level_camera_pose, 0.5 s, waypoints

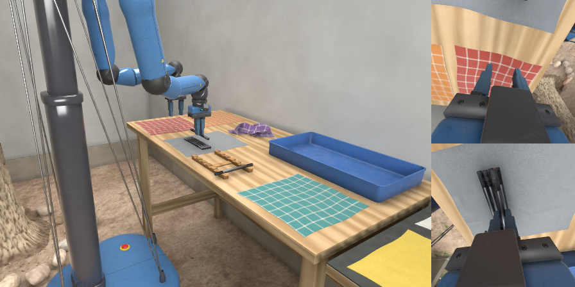R -68 420 1384, 0 100 0, 86 1 52, 11. L -196 377 1565, -1 100 0, -84 -1 -55, 45. Base. Camera 478, 0 32 95, 100 -1 0
R483605596500600500586501552011 L451594641499600500416499445045 B500500500

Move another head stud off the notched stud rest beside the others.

R483609597500600500584500555000
